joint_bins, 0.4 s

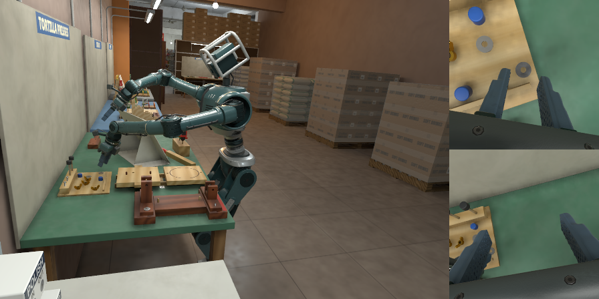R joints 111 22 -111 83 -107 62 71, 642 -94 1068, 65 -2 -76, -4 -100 0, 82. L joints 78 15 -91 58 -105 57 18, 648 57 867, 35 -20 -91, -48 -88 1, 33. Torso joints 396. Base. Camera 505 1506 1387, -30 -91 -29, -95 29 8

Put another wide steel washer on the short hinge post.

128 128 128 128 128 128 128 190 118 110 128 95 129 118 113 77 128 128 128 128
